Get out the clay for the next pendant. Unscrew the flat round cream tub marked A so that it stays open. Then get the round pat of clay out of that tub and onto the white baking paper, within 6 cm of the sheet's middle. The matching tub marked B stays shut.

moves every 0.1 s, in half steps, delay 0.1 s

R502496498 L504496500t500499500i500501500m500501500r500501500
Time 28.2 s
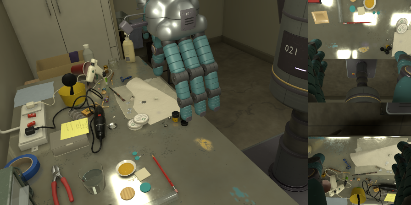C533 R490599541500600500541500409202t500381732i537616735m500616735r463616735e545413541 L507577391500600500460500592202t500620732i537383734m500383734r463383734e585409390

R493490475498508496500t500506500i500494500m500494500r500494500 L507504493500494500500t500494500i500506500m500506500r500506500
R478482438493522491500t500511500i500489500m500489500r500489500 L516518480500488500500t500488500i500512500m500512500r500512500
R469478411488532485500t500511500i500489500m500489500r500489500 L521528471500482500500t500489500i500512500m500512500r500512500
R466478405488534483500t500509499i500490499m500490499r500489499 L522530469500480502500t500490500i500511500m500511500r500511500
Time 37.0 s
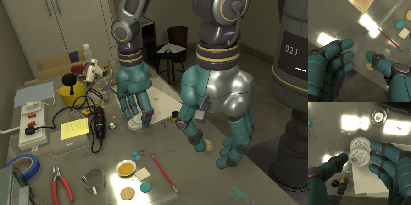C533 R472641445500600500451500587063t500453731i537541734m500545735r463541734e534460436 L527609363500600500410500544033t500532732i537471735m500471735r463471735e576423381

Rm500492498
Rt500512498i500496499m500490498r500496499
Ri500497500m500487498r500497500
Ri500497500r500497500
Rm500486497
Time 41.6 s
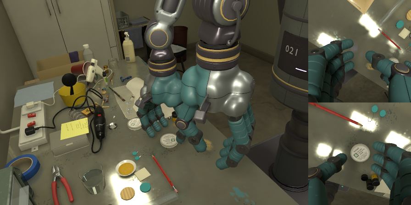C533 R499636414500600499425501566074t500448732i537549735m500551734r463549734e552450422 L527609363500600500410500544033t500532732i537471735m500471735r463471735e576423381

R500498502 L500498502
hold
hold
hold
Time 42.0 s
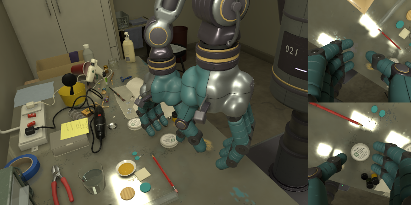C533 R499636414500600500425501566073t500448732i537549735m500549734r463549734e553450422 L527609363500600500410500544033t500532732i537471735m500471735r463471735e576423381

R507488511491498505500t500506500i500494500m500495500r500495500e478478533
R515480522481494512500t500511500i500489500m500489500r500489500e439448592
R518478532479494513500t500512500i500488500m500488500r500488500
R515482528483496510500t500512500i500488500m500488500r500488500
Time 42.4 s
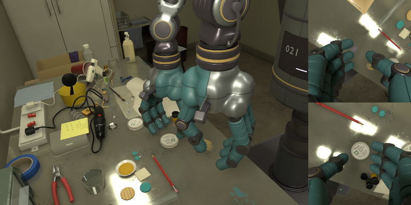C533 R501634416494599491423501563055t500457732i537540735m500540734r463540734e543441437 L527609363500600500410500544033t500532732i537471735m500471735r463471735e576423381

R510484519485498506500t500512500i500488500m500488500r500488500
R512488517486498504500t500512500i500488500m500488500r500488500
R510488517488496503500t500512500i500488500m500488500r500488500
R510488517486496504500t500512500i500489500m500488500r500488500
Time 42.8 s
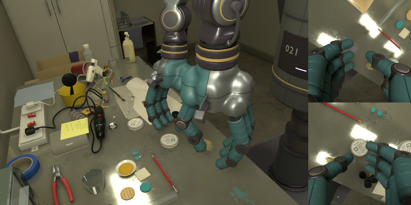C533 R503632419489598483421502562031t500468732i537527735m500528734r463528735e531438459 L527609363500600500410500544033t500532732i537471735m500471735r463471735e576423381

R508486515484496504500t500505498i500497499m500498499r500498499
R508486517485496506500t500501500i500499500m500499500r500499500
R510486517485496506500t500504500i500497500m500497500r500497500e461536626
R510486515483496506500t500509498i500494499m500494499r500494499e468540621
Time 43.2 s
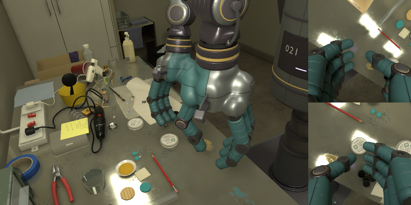C533 R504629422484595473419503559018t500476731i537521735m500522734r463521734e518443491 L527609363500600500410500544033t500532732i537471735m500471735r463471735e576423381

R510488517481496508500t500501500i500498500m500499500r500499500e473548626
R512488519477494511500t500502500i500499500m500499500r500499500e478556634
R515488520475494513500t500508497i500495499m500496499r500495499e482564639
R517488522473492513500t500500501i500500501m500499500r500499500e489572642
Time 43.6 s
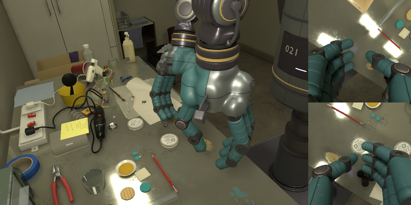C533 R506626425478589460417504555008t500481731i537517734m500518734r463517734e514451516 L527609363500600500410500544033t500532732i537471735m500471735r463471735e576423381

R517490522471492514500t500504498i500497499m500498499r500498499e497582645
R517490520470492516500t500496502i500503501m500501501r500502501e505588646
R517492520468492516500m500501501r500502501e515598643 L499500506e495510495
R516494518466490518500t500496502e525604638 L480510533
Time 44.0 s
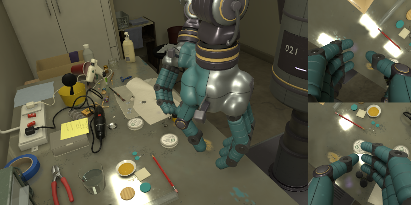C533 R508623428472579446414504551006t500483730i537516734m500517734r463516734e514462536 L527609364500600500410500544033t500532732i537471735m500471735r463471735e576423381

R516498518466490518500e532606631 L459522563
R514500516468490518500e541612624 L446530583
R512502515468490516500e548612613 L446532587
R512504513468490516500e560624616 L450534585
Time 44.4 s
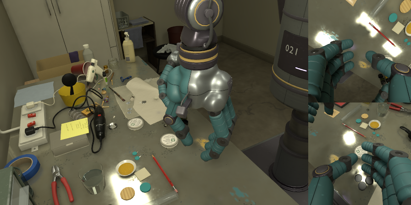C533 R509622431467559426410503543009t500480732i537518735m500518734r463517734e522484565 L516615379501600500410501544033t500532732i537470735m500470735r463470735e568430391

R513506510468492518500e576638614 L453534582500500502500
R511508509468492518500e585640605 L455534582
R509510507472492515500e571618572 L458536584
R509508505481494510500e541572535 L460540585
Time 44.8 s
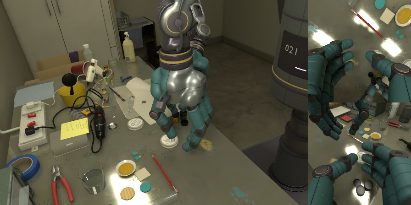C533 R510622432466538414407500537010t500480732i537518735m500518734r463518734e537508585 L506623396501600500410502544033t500532732i537470735m500470735r463470735e560439404

Re513530508 L464542583
R506500497 L469542576
L478536565
L489522540
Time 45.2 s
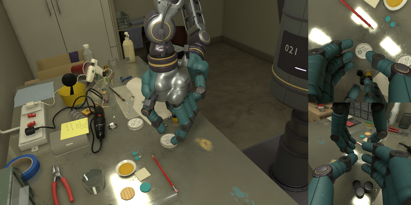C533 R510622433466533412407500536010t500480732i537518735m500518734r463518734e539512586 L500631411502600499410502544033t500532732i537470735m500470735r463470735e555447413

hold
L504496498
hold
hold
